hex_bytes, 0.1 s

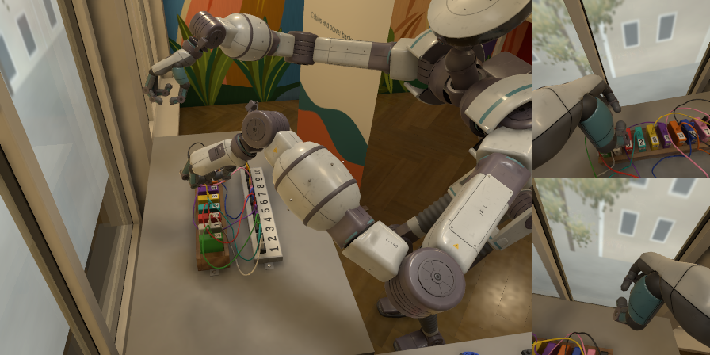R -300 582 1104, -7 93 -36, -100 -6 2, 7, tips 24 39 133, 26 78 135, 9 54 93. L -150 655 826, -16 92 35, 95 4 31, 10, tips 24 -36 133, 26 -80 135, 9 -54 93. Base. Camera 880, 0 61 79, 100 0 0

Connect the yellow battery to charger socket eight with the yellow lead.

800800800800800800F1A8008008008008008008008008007107F2778800800800E9D800800800800800800800800800800800800
